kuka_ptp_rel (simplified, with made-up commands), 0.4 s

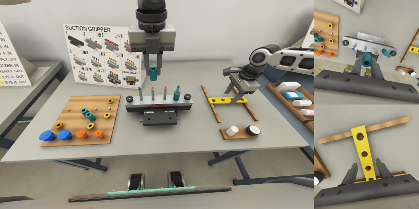R joints 100 66 -116 92 94 -73 -65, 447 -387 38, 0 0 -100, 100 0 0, 54. L joints 113 12 -97 88 113 -89 75, 415 -8 222, 0 0 -100, 0 -100 0, 24. Torso joints 388. Base. Head -3 52. Camera 115 -4 426, 61 -3 -79, -5 -100 0

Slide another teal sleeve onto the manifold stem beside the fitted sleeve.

L: PTP_REL {A1 -2.48, A2 -6.80, A3 -0.37, A4 -4.66, A5 -1.67, A6 1.65, A7 1.90}
L: GRIP(16.2)
